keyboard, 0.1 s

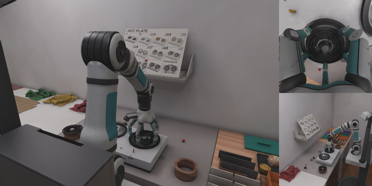R 23 524 834, 0 100 0, 46 0 89, 119, tips 0 -69 147, 63 -20 146, 39 54 146, -40 54 146, -63 -21 147. Base. Camera 609, 0 33 94, 100 1 0

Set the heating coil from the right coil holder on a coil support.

> r2 thumb 0 2 0
